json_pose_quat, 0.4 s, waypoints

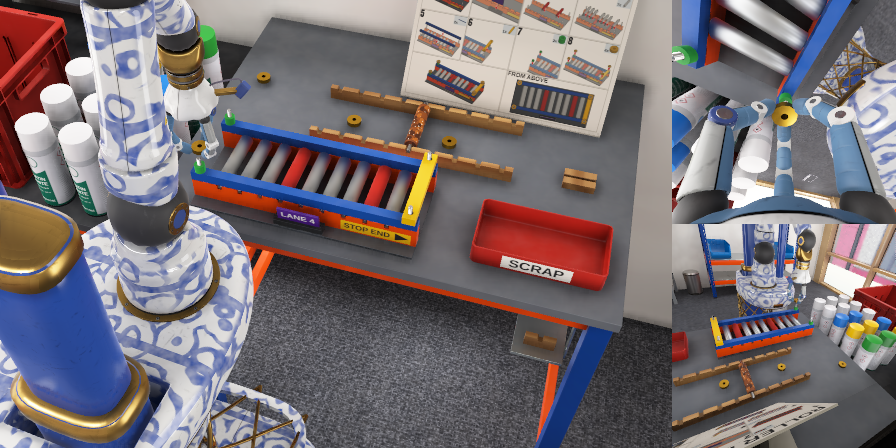R 334 89 127, 1 0 -100, -100 -1 -1, 24, tips 0 -19 146, 17 10 146, -17 10 145. Base. Camera -529 -518 1077, 61 25 -75, 36 -93 -1
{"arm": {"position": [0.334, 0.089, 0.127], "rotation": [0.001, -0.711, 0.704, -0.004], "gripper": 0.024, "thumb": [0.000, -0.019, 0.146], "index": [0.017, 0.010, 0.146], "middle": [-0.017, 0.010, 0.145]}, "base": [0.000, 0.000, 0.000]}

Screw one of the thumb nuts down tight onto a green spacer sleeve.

{"arm": {"position": [0.329, 0.091, 0.125], "rotation": [0.001, -0.720, 0.694, 0.004], "gripper": 0.009, "thumb": [0.000, -0.011, 0.142], "index": [0.006, 0.003, 0.140], "middle": [-0.008, 0.005, 0.141]}}
